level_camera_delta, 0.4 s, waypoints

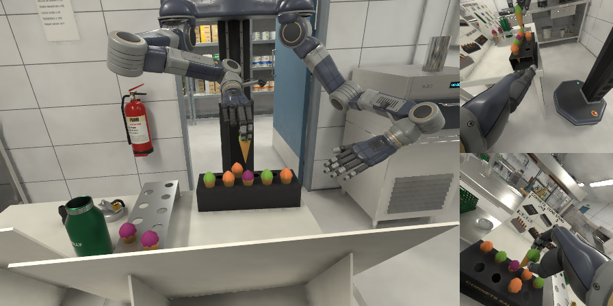R 30 233 646, 5 92 -38, 12 -39 -91, 27, tips 15 25 124, 24 66 126, 7 67 126, -10 42 58, -22 41 52. L 368 377 710, -17 89 43, 95 3 31, 28, tips 55 -104 74, 26 -141 101, 5 -154 102, -17 -145 97, -40 -123 85. Base. Camera 434, -2 40 92, 100 4 0

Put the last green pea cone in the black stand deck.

R531533520500496500485t501507498i499495498m500498499r500500500l500500500 L500500500500500500499i500497497m500501500r500500500 B500500500
